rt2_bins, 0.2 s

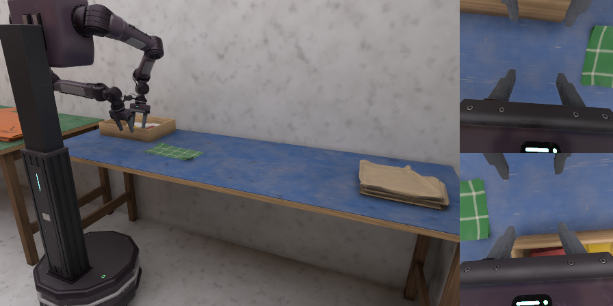R 406 -75 106, -31 0 -95, -1 100 0, 67. L 312 -76 106, 31 0 -95, 1 -100 0, 64. Base. Camera -945 -1264 576, 85 39 -35, 41 -91 0

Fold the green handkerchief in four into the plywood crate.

0 128 129 128 128 128 128 100 128 129 128 128 128 128 106 128 115 128
